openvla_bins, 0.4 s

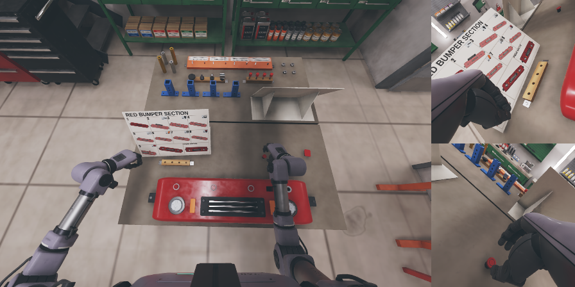R 281 64 804, -1 34 94, -12 -93 34, 37, tips 15 21 124, 23 73 125, 5 73 125, -11 40 66, -27 38 60. L -391 103 746, 1 34 94, -58 77 -27, 0, tips 15 -42 124, 21 -52 125, 5 -52 125, -12 -41 60, -27 -39 55. Base. Head 0 69. Camera 875, 0 -36 -93

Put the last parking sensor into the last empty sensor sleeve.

134 119 131 129 130 136 100 128 128 128 128 128 128 128 128 128 128 128 128 128 128 128 128 128 128 128 128 128 0 128 128 128 128 128 128 128 128 128 128 128 128 128 128 128 128 128 128 128 128
